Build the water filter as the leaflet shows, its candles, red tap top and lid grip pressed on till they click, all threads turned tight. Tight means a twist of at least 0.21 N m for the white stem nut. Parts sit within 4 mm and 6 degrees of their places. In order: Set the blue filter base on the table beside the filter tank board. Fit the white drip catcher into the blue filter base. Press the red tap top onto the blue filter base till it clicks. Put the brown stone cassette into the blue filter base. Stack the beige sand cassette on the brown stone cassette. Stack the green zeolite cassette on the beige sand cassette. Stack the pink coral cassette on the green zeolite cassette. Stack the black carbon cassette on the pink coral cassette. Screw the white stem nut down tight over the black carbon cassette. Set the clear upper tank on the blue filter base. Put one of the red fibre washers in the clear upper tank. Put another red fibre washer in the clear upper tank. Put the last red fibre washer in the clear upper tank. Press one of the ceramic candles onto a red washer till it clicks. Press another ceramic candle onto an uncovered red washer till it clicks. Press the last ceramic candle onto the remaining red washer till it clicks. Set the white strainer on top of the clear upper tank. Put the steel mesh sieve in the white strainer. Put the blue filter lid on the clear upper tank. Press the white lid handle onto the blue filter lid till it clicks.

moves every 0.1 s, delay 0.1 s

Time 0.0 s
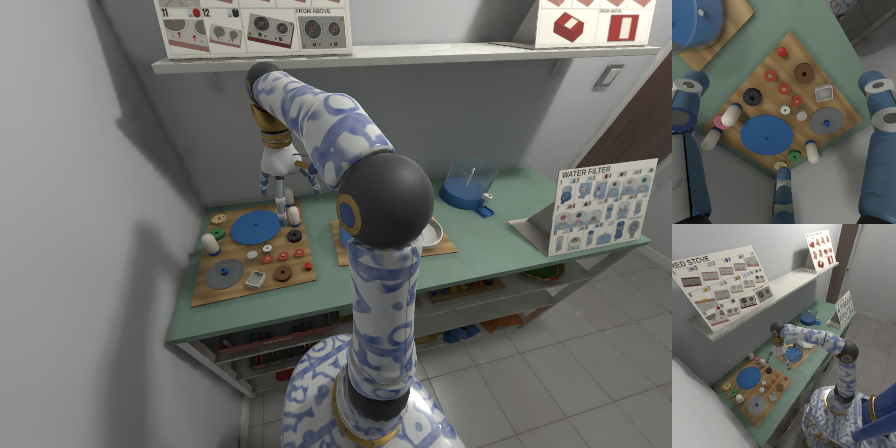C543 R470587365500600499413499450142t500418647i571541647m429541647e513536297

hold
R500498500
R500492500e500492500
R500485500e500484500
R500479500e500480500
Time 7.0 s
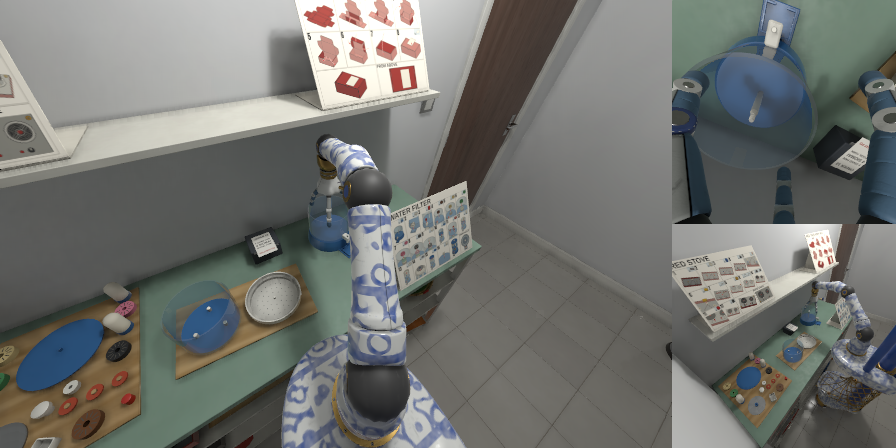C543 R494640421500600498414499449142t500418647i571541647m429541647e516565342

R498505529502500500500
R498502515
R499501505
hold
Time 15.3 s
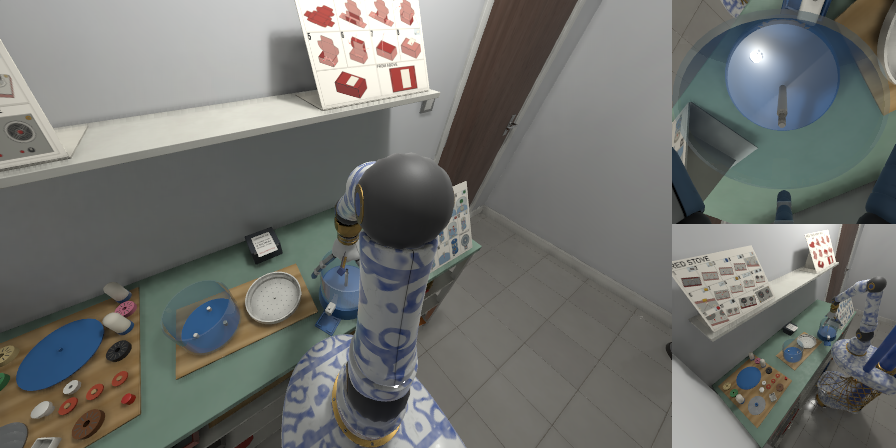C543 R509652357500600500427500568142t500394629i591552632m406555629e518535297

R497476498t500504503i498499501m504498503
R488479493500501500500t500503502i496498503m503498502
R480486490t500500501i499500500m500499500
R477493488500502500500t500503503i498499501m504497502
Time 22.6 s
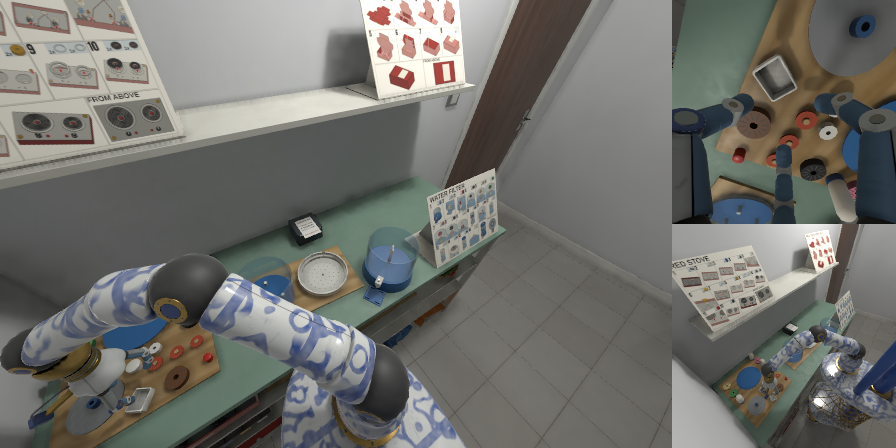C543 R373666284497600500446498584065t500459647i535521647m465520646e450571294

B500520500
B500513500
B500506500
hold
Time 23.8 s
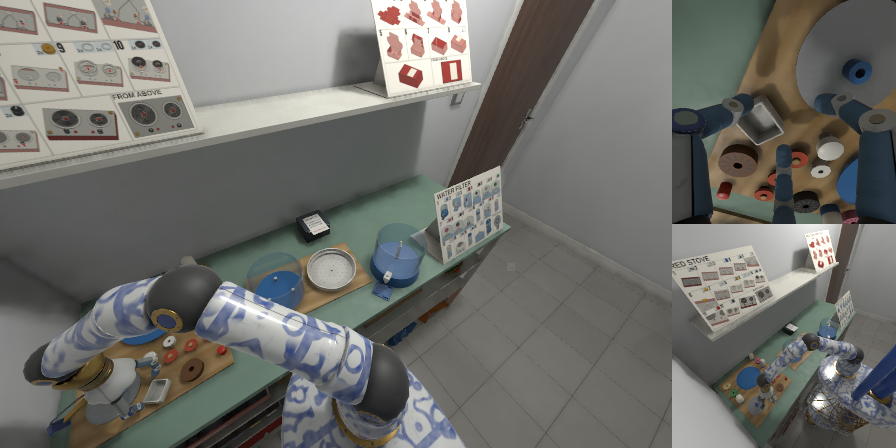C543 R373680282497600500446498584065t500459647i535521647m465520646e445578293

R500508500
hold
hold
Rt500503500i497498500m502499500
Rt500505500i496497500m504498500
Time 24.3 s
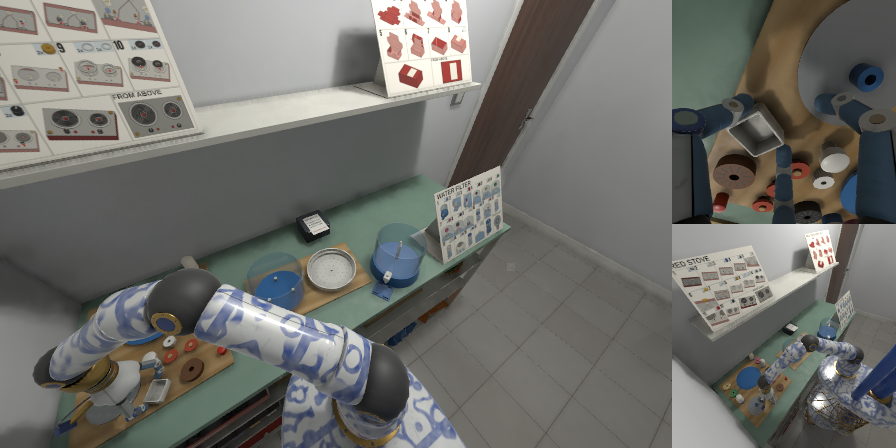C543 R373683282497600500446498584065t500459647i535521647m465520646e445579293

Rt500505500i496497500
Rt500505500i495497500m504498500
Rt500501500i498499500m500500501
Rt500506498i492496497m508495498
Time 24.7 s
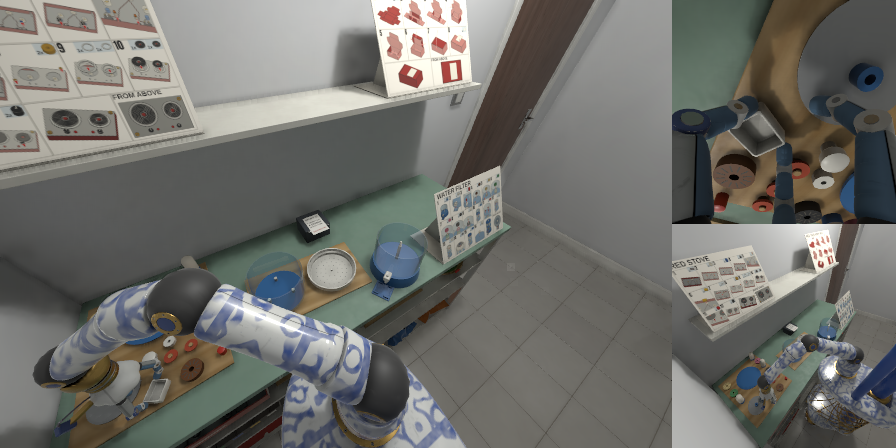C543 R373682282497600500446498584056t500464647i530517647m468519646e445579293

Rt500512496i486492494m516490494
Rt500517495i481489492m521486492
hold
Rt500518495i490494497m516482493
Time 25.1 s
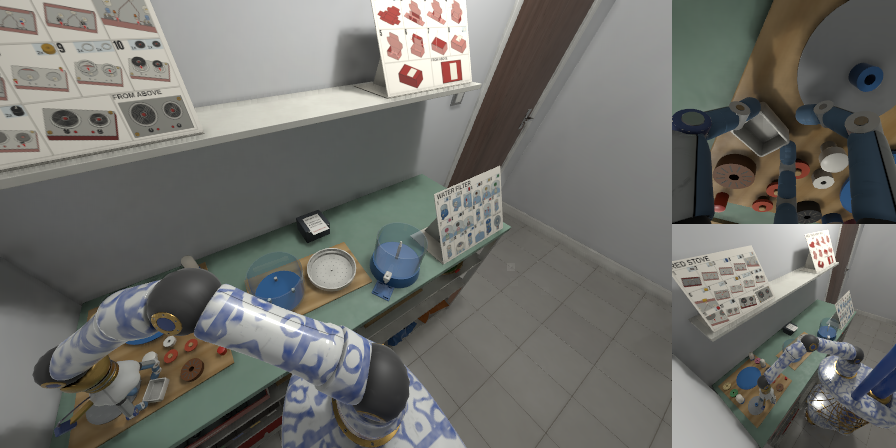C543 R373682282497600500446498584040t500467646i516509641m474521645e445579293

Rt500516495i497498500m512481494
Rt500513497i503502503m507481496
Rt500509497i508505504m503483497
R501497500t500506499i511507505m500487499
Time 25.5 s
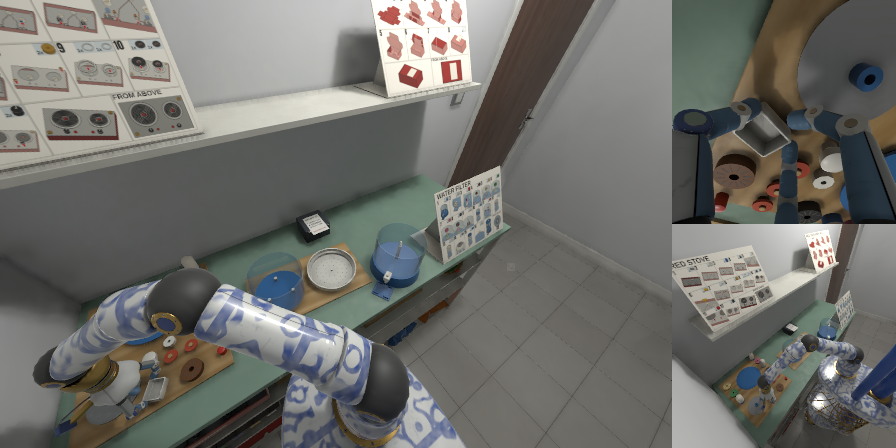C543 R373682282497600500446498584039t500467647i513508641m473521646e445579293

R503486501t500505499i510506504m500490499
R507475504500499500500t500504499i508505503m501493499
R521475512500496500500t500506499i504502501m504493499
R535480520500493500500t500508498i499499499m507491497
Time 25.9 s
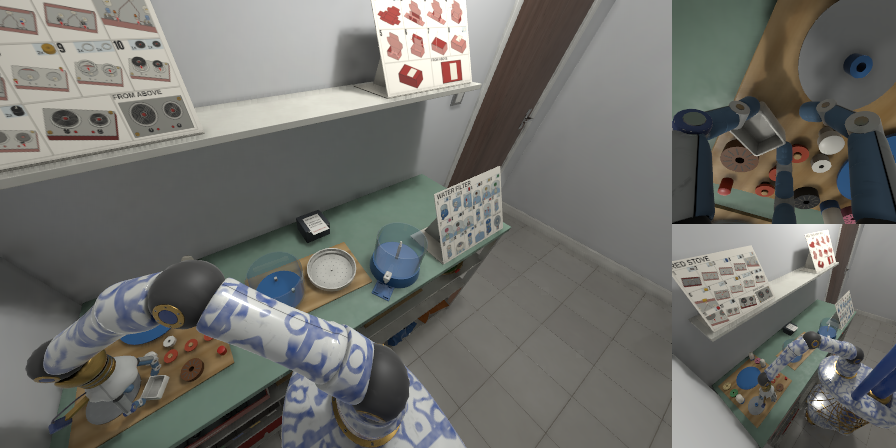C543 R375675284496600500444498583049t500465647i523513645m469519647e448575294

R542483525500492499500t500511497i494496498m512489496
R545484525500492499500i493496497m513488495
R544485525500492499500i495497498e535473517
R545485525500492498500t500509497i499500499m509489496
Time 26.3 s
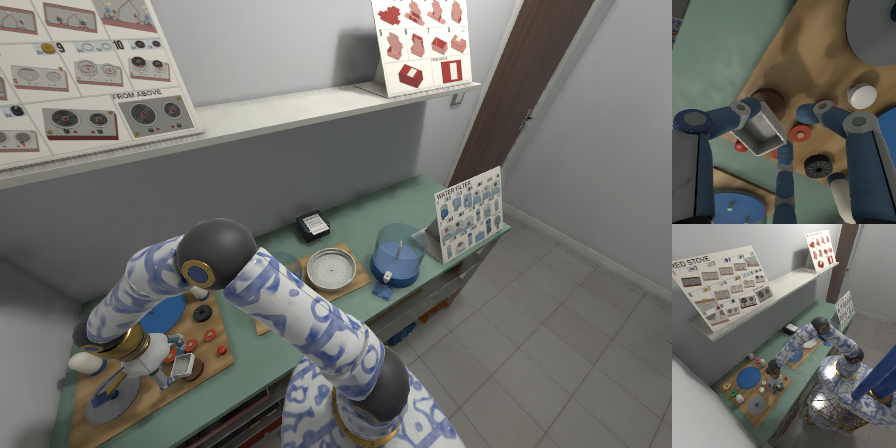C543 R396667296496600500434497575043t500466647i517510643m471519646e465557302

R545486525500492498500t500508498i503502501m507489497
R545486524500491499500t500507498i504503502m505490498
R546485523500491499500i504502502
R546485522500492498500i502501501
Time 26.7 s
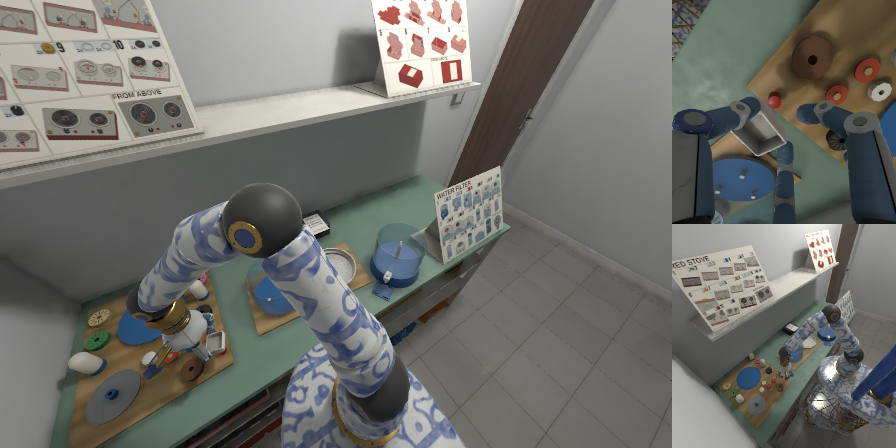C543 R416660306496600500424497565046t500466647i520512644m470519647e482546304

R546486521499492498500t500508498i500499500m507490497
R546486521499492499500i499499499
R547486521500492499500m508489497
R547486520500491498500
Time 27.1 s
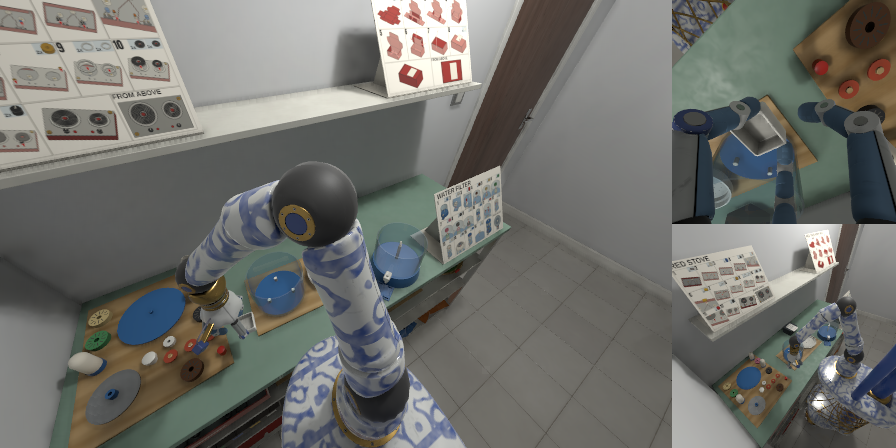C543 R437654315496600499417497556046t500466647i520511644m470519647e499538299

R547489520500491498500
R548493520500492499500t500509498i499500500
R550498519500492499500
R550503518500491499500
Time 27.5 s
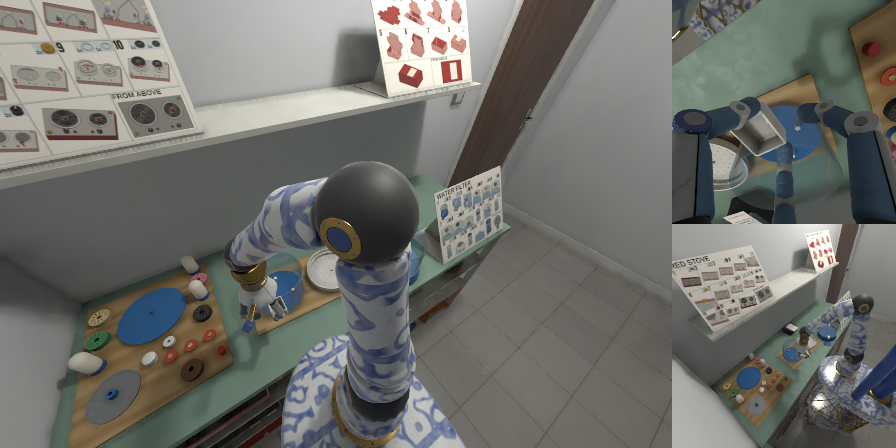C543 R458651324497600499410498544046t500466647i520511644m470519647e510534289

R549505517500491499500
R550506517500491498500
R551507516500492498500t500507498i502501501m506490498
R551507516500492499500m506491498
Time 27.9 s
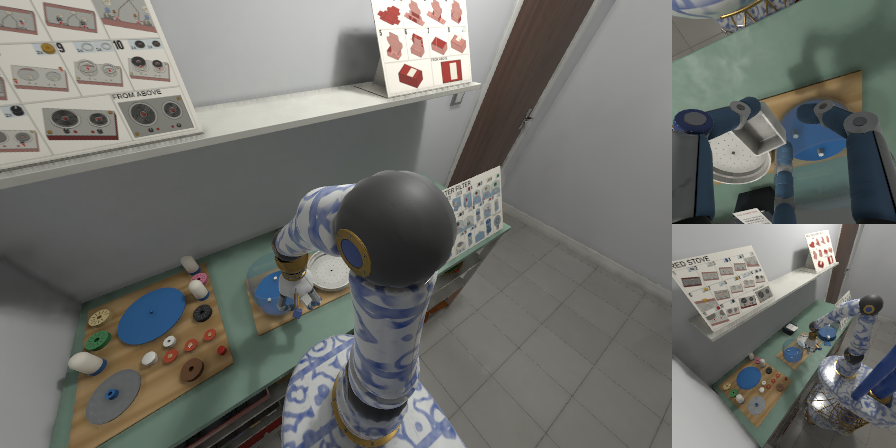C543 R477653331497600498406498533045t500466647i519511644m470519647e513533285

R550507515500491499500t500506498i503501501m505491498
R550507514500491499500
R551508513500492499500
R552508513500492498500t500509497i498499499m509490496
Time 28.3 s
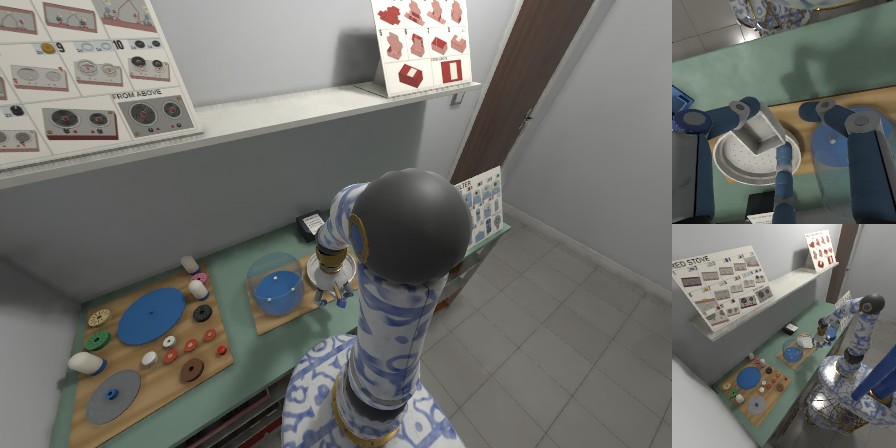C543 R502657338497600497402497519048t500466647i522512645m469518647e517533287

R551507512500491498500t500511497i495497498m512488495
R551507511500491499500t500512496i493497497m514487494
R552508511501491499500t500513497i494497498
R549508511501492499500t500512497i497499499e519504516
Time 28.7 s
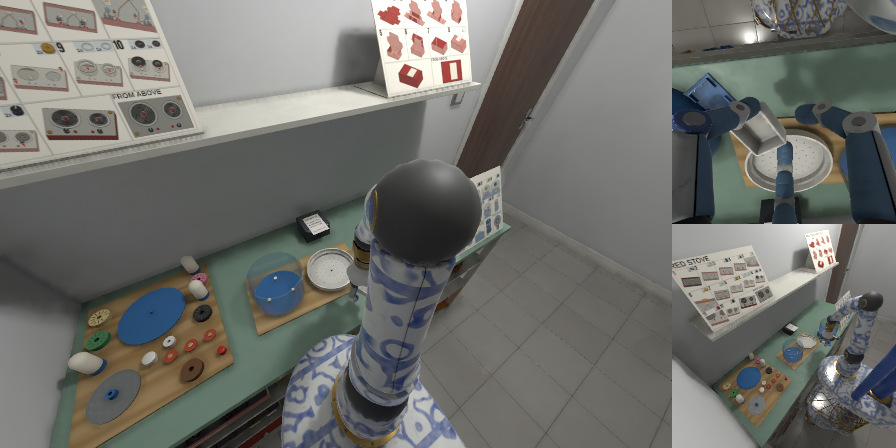C543 R524661343497600497400497505042t500466646i516510642m471519646e522535293

R539506510500494498500t500511497i500500501m511486495
R529504507500495498500t500509497i503501501m508487496
R515502503t500507498i505503502m506489497
Rt500506499i506503502m504490498
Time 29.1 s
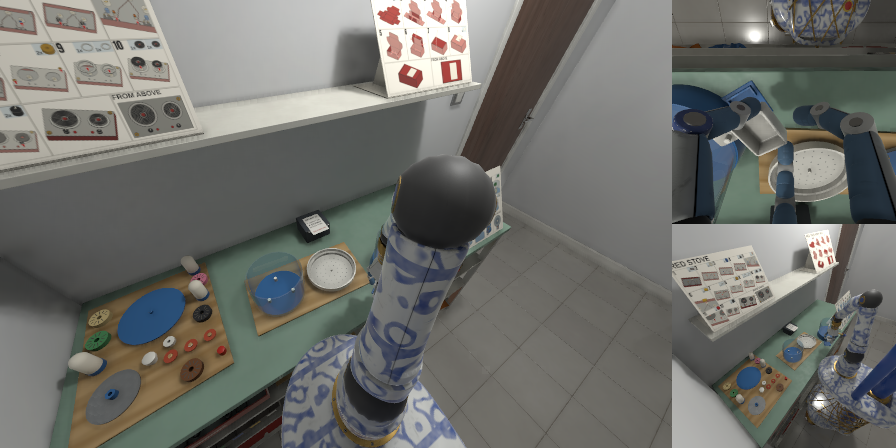C543 R537663345498600497400498498044t500466647i517510643m470519646e528536297

hold
Rt500509498i501500500m508489497
R500502501t500510497i497499499m510489496
R500514503
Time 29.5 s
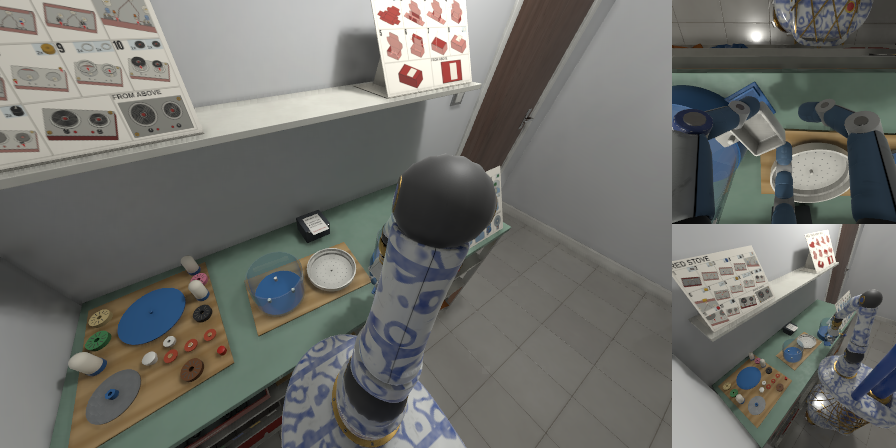C543 R537663346499600497400499498047t500465647i521512644m469518646e528536297

R500527505500501500500i498499499
R501535507501501500500m509489497
R502536509502501500500
R505524512503501500500t500508498i501501501m508489497
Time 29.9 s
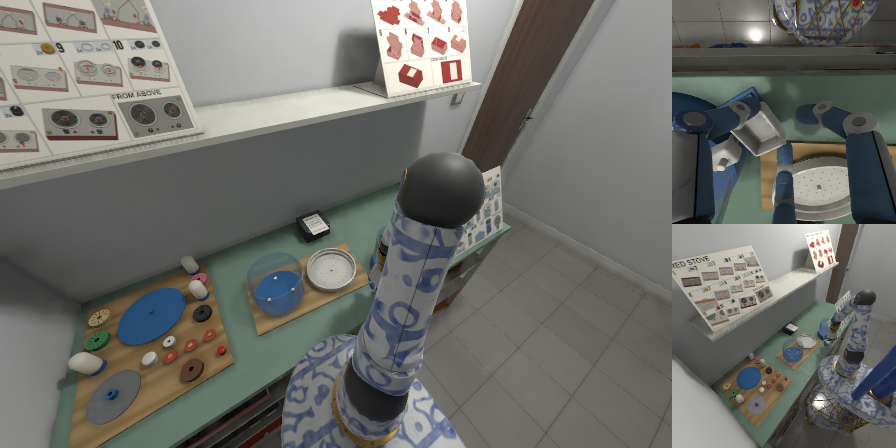C543 R538675348498600498400498499045t500466647i518511643m470519646e532540308

R507511515505500501500
R507505511508500502500
R505505504510500502500i501500500
R502504499508500502500m507490497
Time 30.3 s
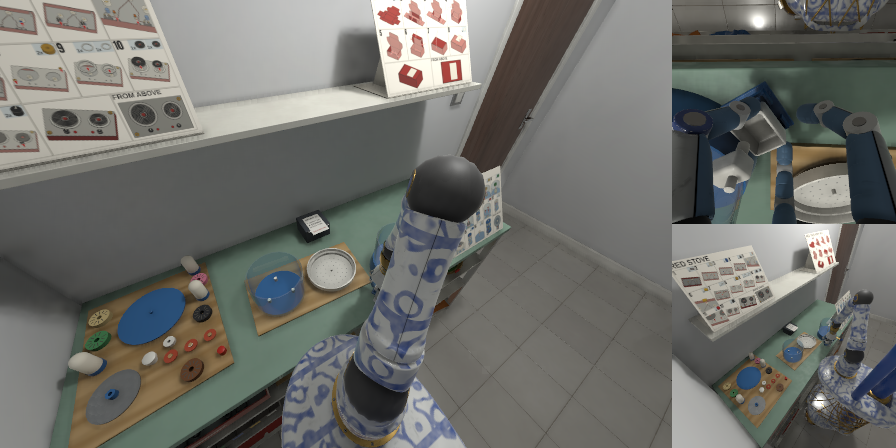C543 R540681353496600508400496500046t500466647i519512644m469519647e539545314

R501502497505500501500i501500500
R501501496
R501501496500500500500
R500501499496500499500m508489497
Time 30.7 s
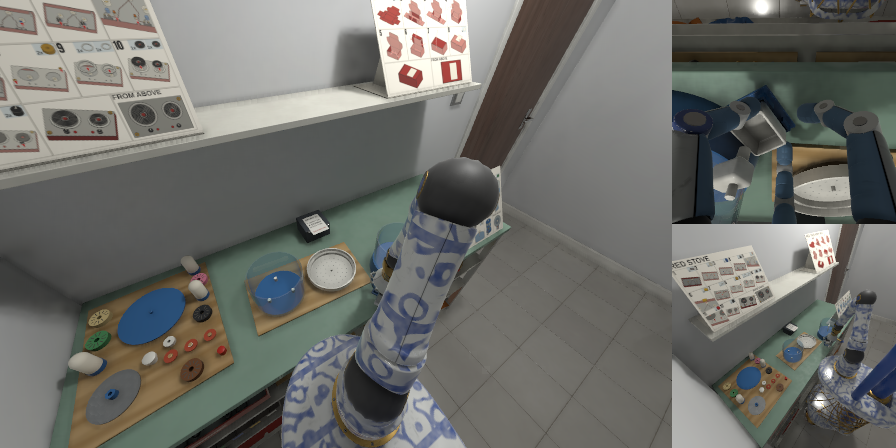C543 R541682352495599513400495499046t500466647i520511644m469519647e541545313

R499502502492500498500
R499503505490500497500t500509498i499500500m509489497
R499503505491501497500
R499502503495501498500
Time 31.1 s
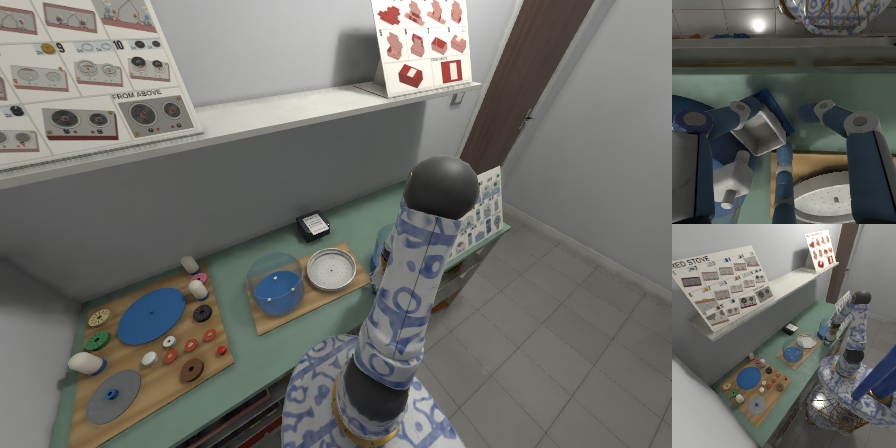C543 R541683353498600501400498500046t500466647i520511644m469519647e538546317

R500501501498500500500
R500501500t500508498i501500500m506490497
Rt500507498i502501501
Rt500505499m504494499
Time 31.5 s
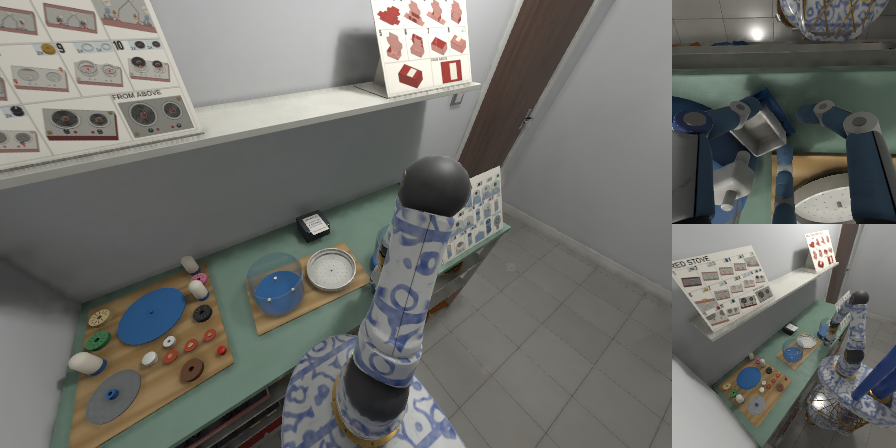C543 R541683353499600498400499500047t500465647i520512645m470519646e536547319

Rt500502500i500501500m502498500
Rt500499500i499500499m500501500
Rt500499500i500500499m499500500
Rt500498500i502501500m498500500
Rt500498500i503501500m498501500
Rt500495500i507504501m495502500
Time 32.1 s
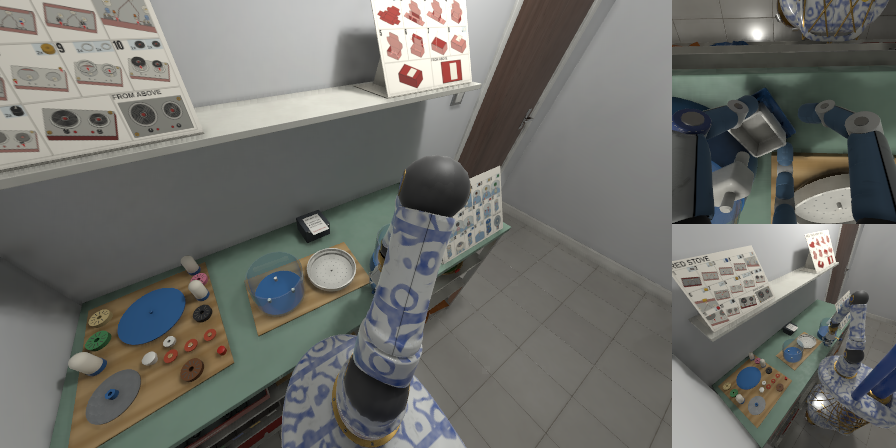C543 R540684353499600498400499500050t500463647i521513644m468520647e536547319

Rt500489499i516509502m490505500
Ri518510502m490505500
Rm494503500
Ri508504501
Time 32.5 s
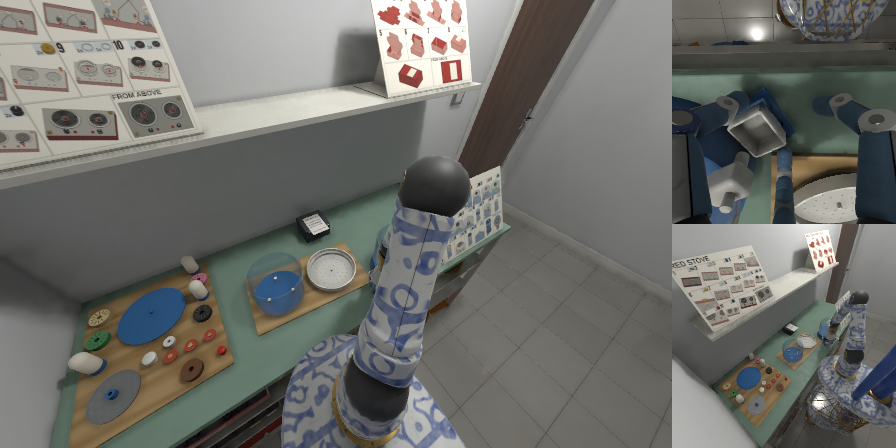C543 R540684353499600498400499500074t500453646i536521646m459524647e536547319

hold
Ri502501500m500499500
Ri501501500
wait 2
R499486500
R495473499t500502500i498499500m502499500
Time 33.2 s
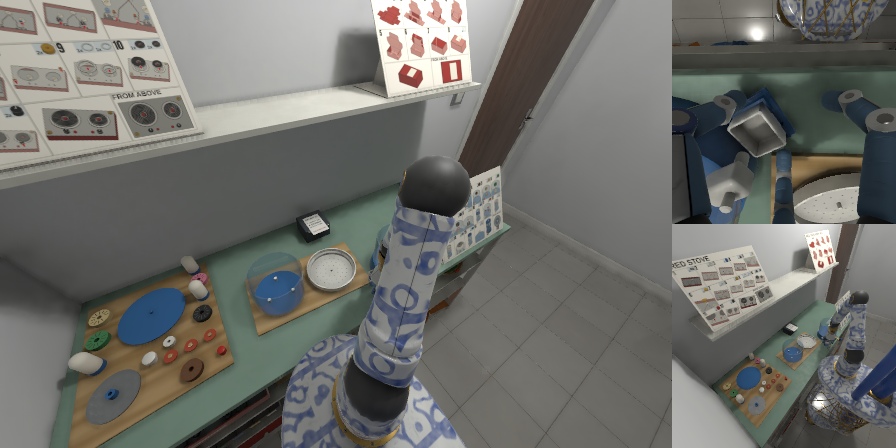C543 R540684353499600498400499500080t500452646i541524647m458524647e536547319

R479471496501500499500t500505500i493496499m507496499
R461475494502500499500t500502500i498499500m502499500
R453478493502500499500t500503500i497498500m504498500
R453480492t500510499i489493498m511494498
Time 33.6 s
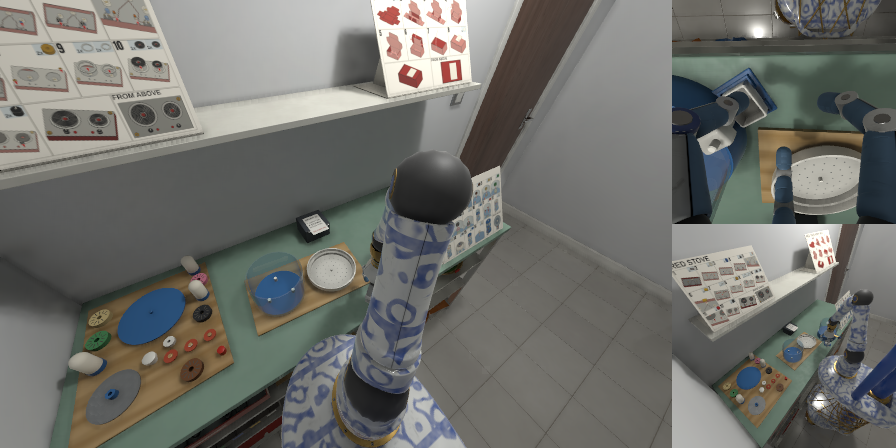C543 R531672352500600500400500500071t500455646i537522646m462522646e528540308

R452480492501499500500t500504500i497498500m503498500
R452481492502499500500t500506500i493496499m507496499
R452481490502500500500t500500501i501501501m499501501
R453480489502500500500t500504500i495497500m505497500
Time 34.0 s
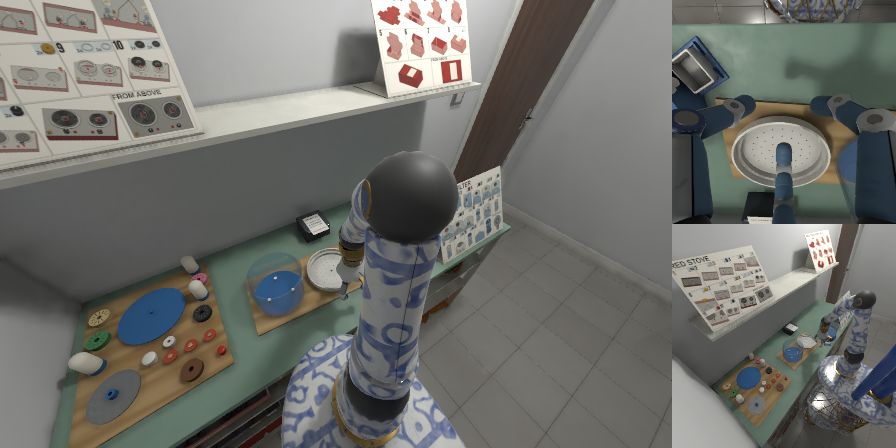C543 R510663348502600503400502499059t500461646i532518646m468519646e519536297

R452480487502500499500t500511497i487492496m513492496
R453481487t500504500i497498500m503498500
R452482486501500500500t500503500i497498500m503498500
R453484486502500500500t500507499i493496499m507496499
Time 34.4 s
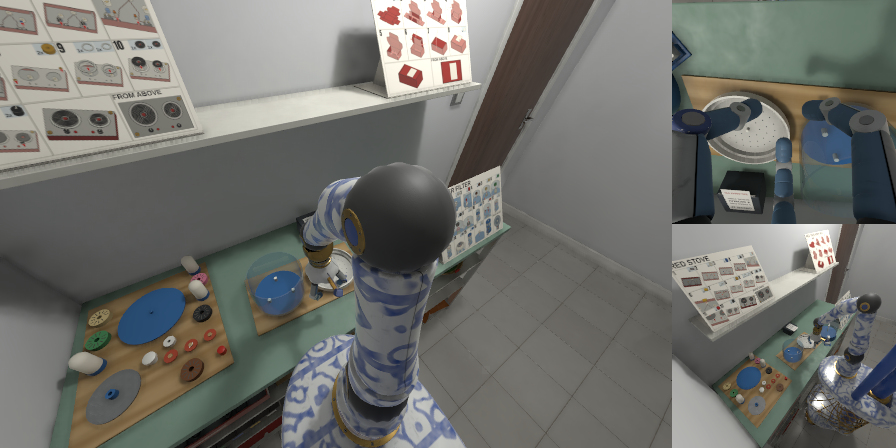C543 R489654343504600506400504500040t500469645i523513644m477513644e514534288

R453488484502499500500t500502501i501501502m499501502
R453493483501499500500t500504499i495497499m505497499
R454498482501500500500t500498502i503502502m497502502
R453501481502500500500t500501500i497499500m503498500
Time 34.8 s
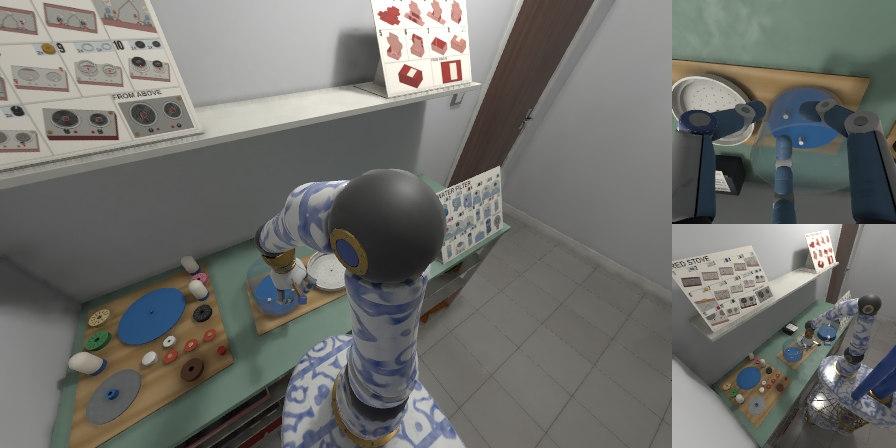C543 R466648335506599510400506499036t500472645i522512645m478513646e509534288

R453505479502500500500t500508498i490494496m510494496
R454509478502500499500t500503501i498499501m502499501
R455514477t500503501
R457518476501499500500t500500501i500500501m501500501
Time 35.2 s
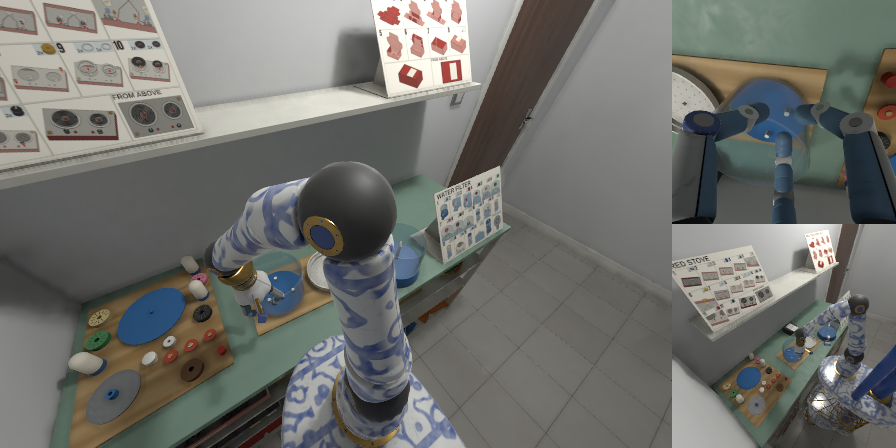C543 R448650327508599513400508500025t500477645i516509644m484509644e502537295

R458521476502499500500t500508497i490494496m510494496
R459522476502500500500t500501500i501501500m499501500
R459522476502500500500t500499501
R461521477502499500500
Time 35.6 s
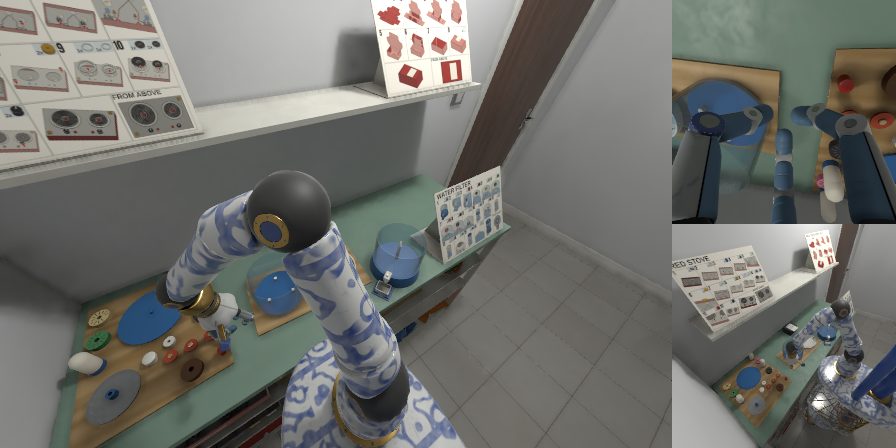C543 R427661315510598516401510500020t500480645i515509644m485509645e481547303

R469517481502499500500
R479511487
R490505494
hold
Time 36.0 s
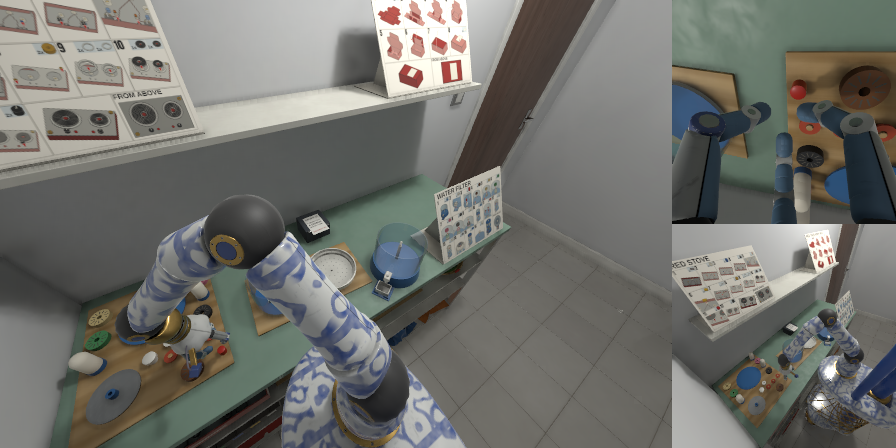C543 R416667308511598518401511499030t500477647i520512646m480512646e471552303

hold
hold
R500512500
R499524500e488513507
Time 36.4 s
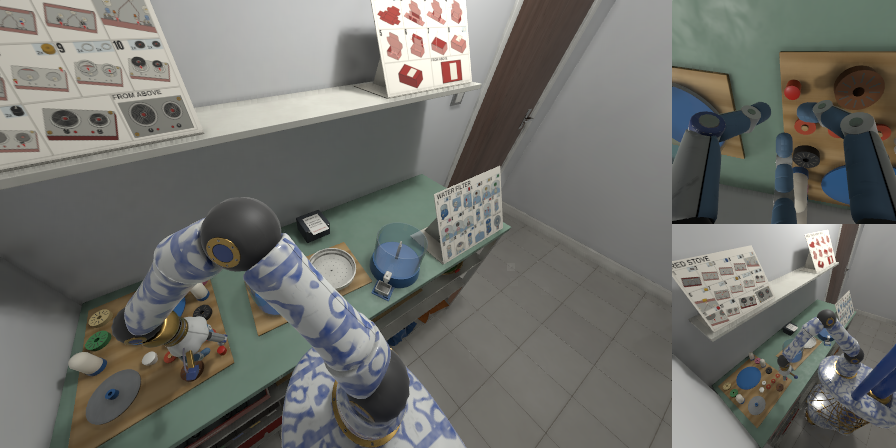C543 R415668307510598518401510499030t500477647i520512646m480512646e469554303

R499529500
R500529501
R500522500
R500515500
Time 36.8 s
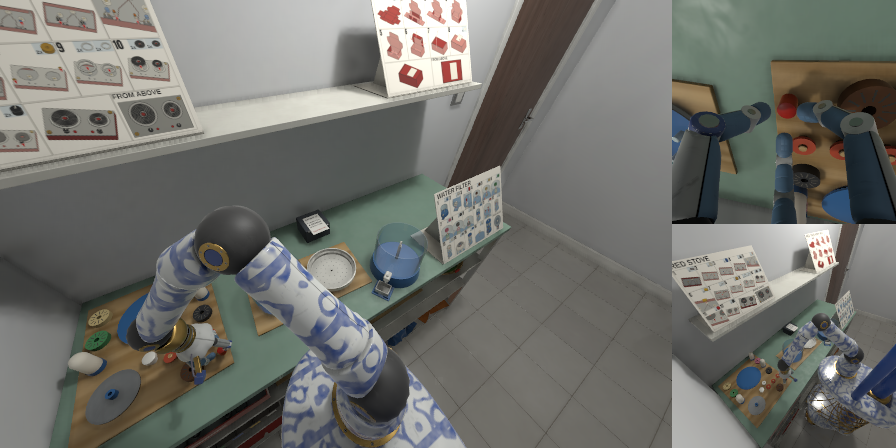C543 R415679307510598518401511499030t500477647i520512646m480512646e464559305

R500508500
hold
hold
Rt500503500i499499500m502499500
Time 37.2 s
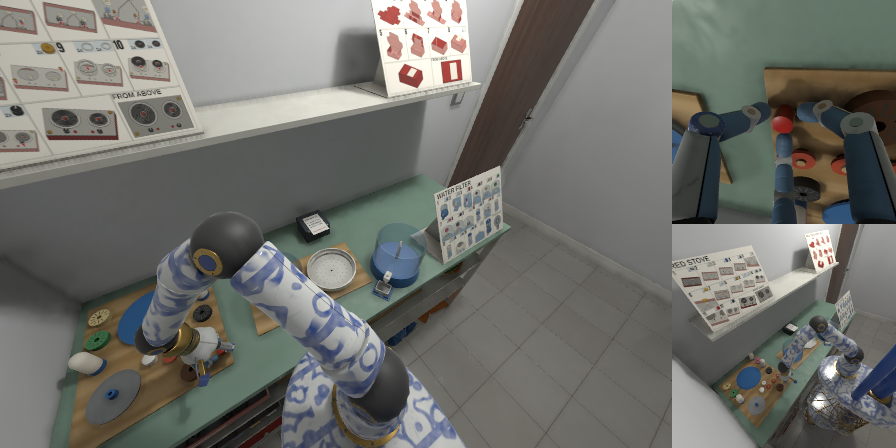C543 R415683307510598518401510499030t500477647i520512646m480512646e462561305

Rt500505500i497498500m504498500
Rt500505500
Rt500505500i497498500m504498500
Rt500505500i497498500m504497500
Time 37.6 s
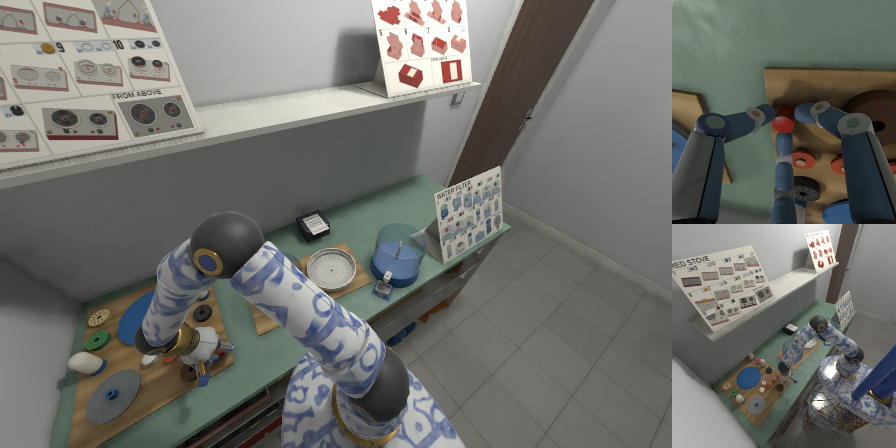C543 R415683307510598518401510499023t500481647i517510646m483510646e462561305

Rt500505500i497498500
Rt500500499i496498501m499500500
Rt500505497i495497497m506496497
Rt500511494i488493493m513492492
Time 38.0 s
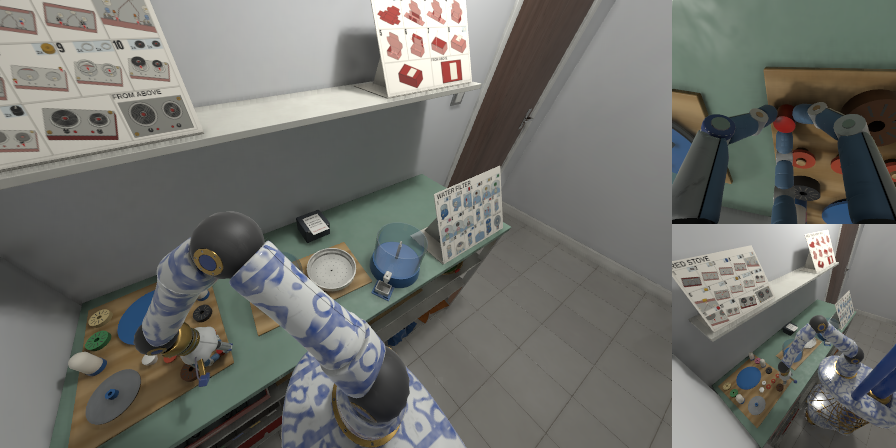C543 R415683307510598518401510499020t500483647i515509647m484510647e462561305

hold
hold
Rt500510496m512493494
hold
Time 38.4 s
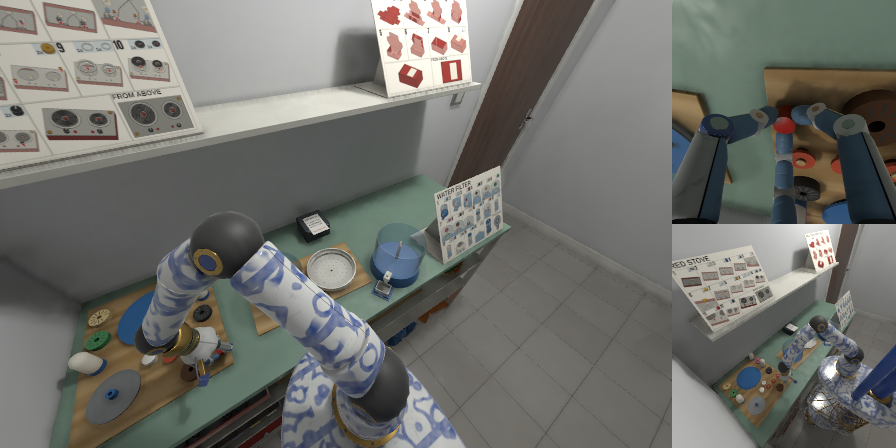C543 R415683307510598518401510499017t500485646i515509646m485509646e462561305

hold
R503486501
R508473503
R523472509t500510495m513492493
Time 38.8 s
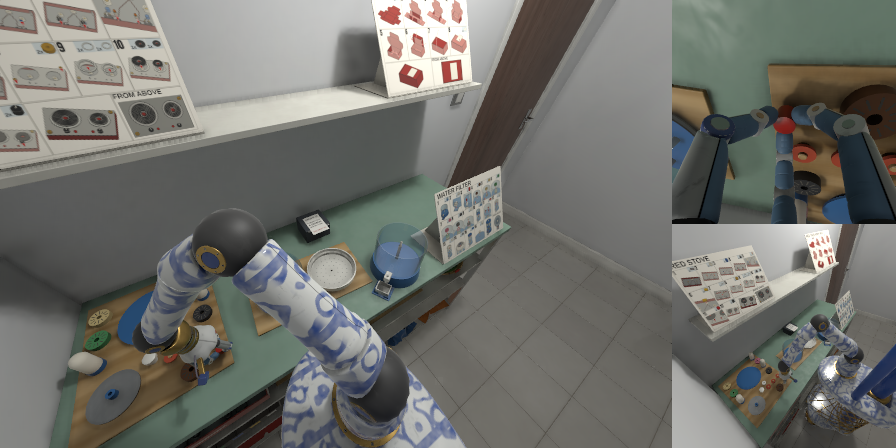C543 R416679308510598518401510499017t500485646i515509646m485509646e464560305

R537477516t500512494i487492492m514491492
R545480520t500513494i485491491m516490491
R547481520500501499500t500513493m517489490
R546482519
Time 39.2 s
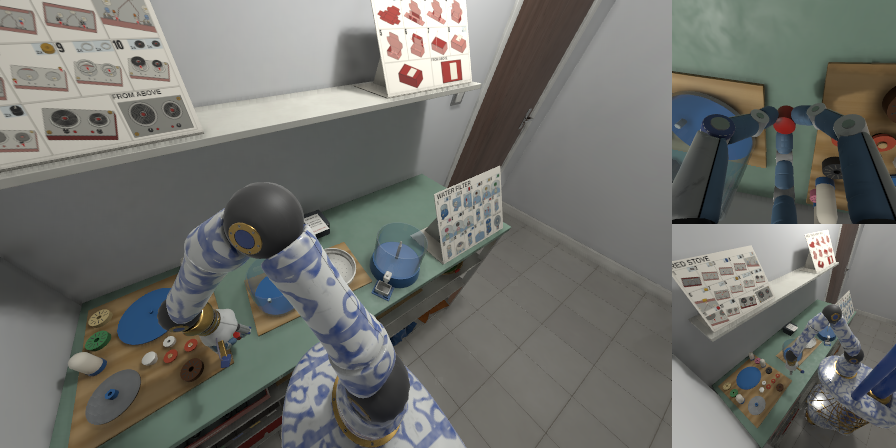C543 R434668316509598518400510499016t500485646i514509646m485509646e483546303

R547482520
R548483520
R547484520
R547486520
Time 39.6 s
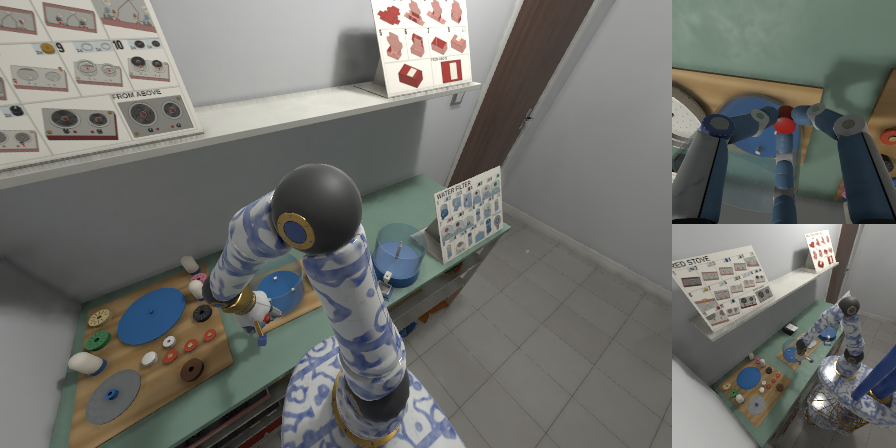C543 R455660324509598518400510500016t500485646i514509646m485509646e500537296

R548488521
R549491521
R549493521
R549494521
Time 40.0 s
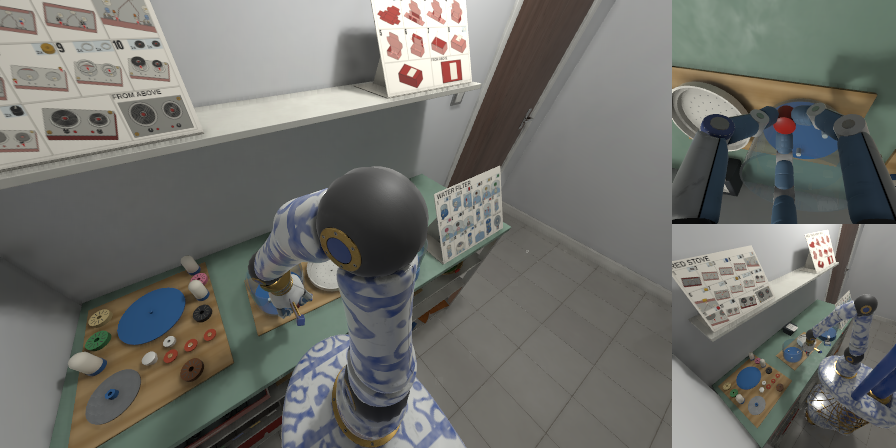C543 R477656334509598518400509499016t500485646i514509646m485509646e510534286

R549495521
R549495521
R549494520
R549494521
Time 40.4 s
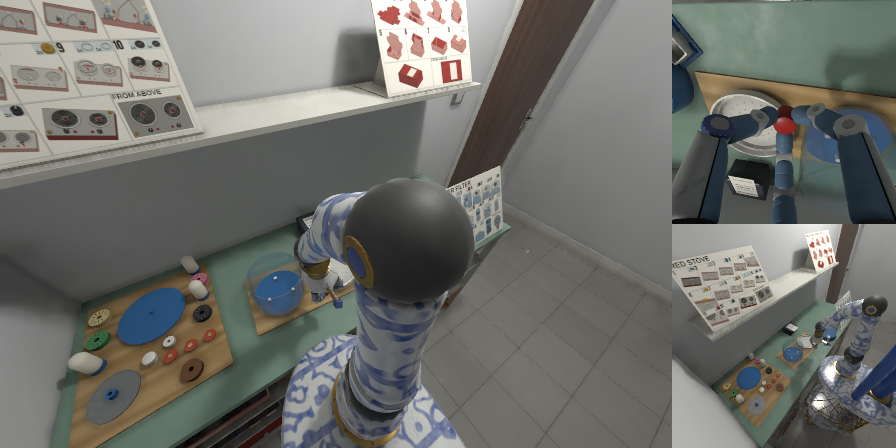C543 R498654343509598518400509499016t500485646i514509646m485509646e515533281

R549494521501501498500
R549494522
R549495521
R550495521
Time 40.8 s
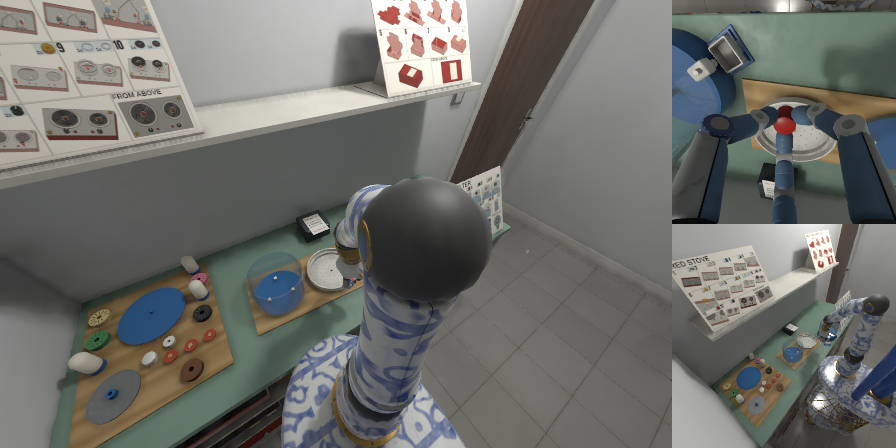C543 R520652352509598518400510500016t500485646i514509646m485509646e518533283

R550495522
R550496522
R546499520
R533507514
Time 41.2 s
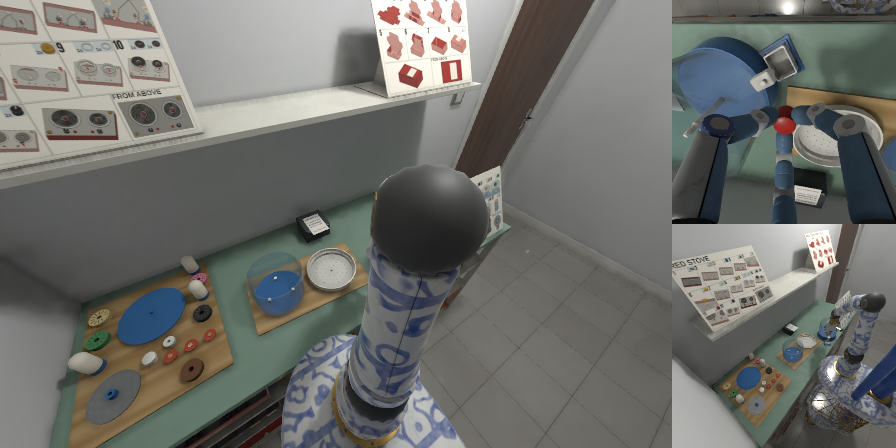C543 R541650361509598518400510500016t500485646i514509646m485509646e521534291

R517513508
R507510504
Rt500510495i487492492m514491492
Rt500508496i489494494m512492494
